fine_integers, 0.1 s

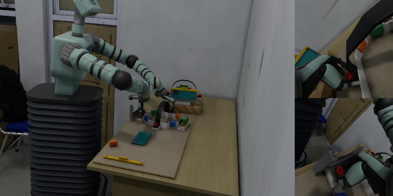R 422 -33 52, 0 0 -100, -5 100 0, 22, tips 15 21 104, 17 60 106, 3 51 103. L 600 64 41, 0 0 -100, -99 -12 0, 23, tips 9 -20 103, 22 -59 105, 3 -52 104. Base. Camera 430 -1715 685, 2 95 -30, 100 0 6
42245,-3268,5247,-767,31356,40,2187,1532,2112,10376,1732,6009,10605,340,5109,10316,59979,6394,4114,-23520,20825,-73,2268,926,-1996,10334,2239,-5858,10515,321,-5190,10350,0,0,0

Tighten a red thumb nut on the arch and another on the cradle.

42259,-3279,5396,-776,31365,32,2929,1418,1907,10422,1780,6005,10458,342,6163,10476,59998,6377,4265,-23509,20833,-55,2950,1427,-1650,10438,1943,-5928,10556,325,-5809,10509,4,-8,0
